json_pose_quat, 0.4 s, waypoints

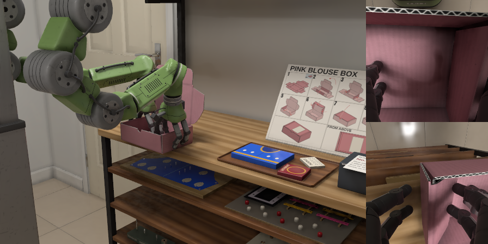R 460 -126 820, 18 21 -96, 2 98 22, 59, tips 18 -30 147, 18 45 147, -18 39 146, -18 -31 147. L 497 49 798, 0 4 -100, 4 100 4, 126, tips 19 74 146, 18 -73 147, -18 -74 147, -18 74 147. Base. Camera -516 -1045 1266, 72 64 -28, 66 -75 -1
{"right": {"position": [0.460, -0.126, 0.820], "rotation": [0.089, 0.020, 0.990, 0.109], "gripper": 0.059, "thumb": [0.018, -0.030, 0.147], "index": [0.018, 0.045, 0.147], "middle": [-0.018, 0.039, 0.146], "ring": [-0.018, -0.031, 0.147]}, "left": {"position": [0.497, 0.049, 0.798], "rotation": [0.002, -0.020, -1.000, -0.021], "gripper": 0.126, "thumb": [0.019, 0.074, 0.146], "index": [0.018, -0.073, 0.147], "middle": [-0.018, -0.074, 0.147], "ring": [-0.018, 0.074, 0.147]}, "base": [0.000, 0.000, 0.000]}

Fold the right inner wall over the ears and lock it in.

{"right": {"position": [0.458, -0.125, 0.813], "rotation": [0.090, 0.026, 0.996, 0.012], "gripper": 0.042, "thumb": [0.018, -0.010, 0.147], "index": [0.018, 0.047, 0.147], "middle": [-0.018, 0.038, 0.147], "ring": [-0.018, -0.010, 0.147]}, "left": {"position": [0.493, 0.055, 0.782], "rotation": [0.007, -0.018, -0.998, -0.057], "gripper": 0.118, "thumb": [0.019, 0.073, 0.147], "index": [0.018, -0.055, 0.152], "middle": [-0.018, -0.049, 0.152], "ring": [-0.018, 0.071, 0.148]}}
